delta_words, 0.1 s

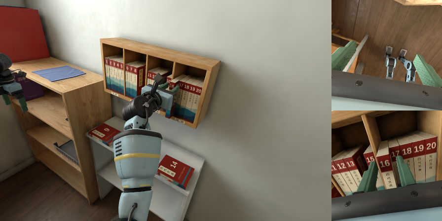R 51 242 576, 50 -4 86, 86 1 -50, 36. L -680 463 670, 0 100 0, 93 0 -36, 110. Base. Camera 685, 6 52 85, 99 -12 0

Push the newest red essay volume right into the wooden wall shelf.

R right 8 down 19 near 14 tipnear 2 tipleft 1 L right 0 B500500500
